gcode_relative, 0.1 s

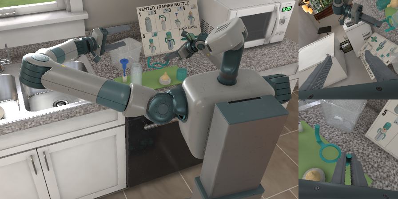R 687 -5 106, 59 50 -64, 68 -73 6, 11. L 589 255 317, 37 -93 -6, 24 16 -96, 86. Base. Camera -729 523 1008, 75 -23 -62, -27 -96 3

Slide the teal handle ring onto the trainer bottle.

T1 G91 G1 X-5.8 Y6.0 Z11.5 A4.1 B5.3 C1.2 S0.1
T2 G91 G1 X2.1 Y-4.5 Z0.2 A0.3 B0.0 C0.0 S46.0
